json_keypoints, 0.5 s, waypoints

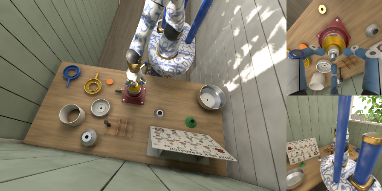R 343 -180 206, 0 0 -100, 92 39 0, 48, tips 0 -33 133, 28 16 133, -28 16 133. Base. Camera 735 -108 942, -39 0 -92, -16 99 6
{"arm": {"points": [343.1, -180.5, 326.3, 311.7, -193.6, 206.2, 374.6, -166.7, 206.3], "thumb": [0.0, -32.7, 133.5], "index": [27.8, 15.7, 132.9], "middle": [-27.9, 16.0, 132.9]}, "base": [0.0, 0.0, 0.000]}

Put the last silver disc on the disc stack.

{"arm": {"points": [378.9, -115.9, 386.7, 347.3, -128.9, 266.7, 410.2, -101.9, 266.7], "thumb": [0.0, -32.8, 133.5], "index": [27.3, 15.8, 132.9], "middle": [-28.1, 16.2, 133.0]}, "base": [0.1, 0.3, 0.000]}
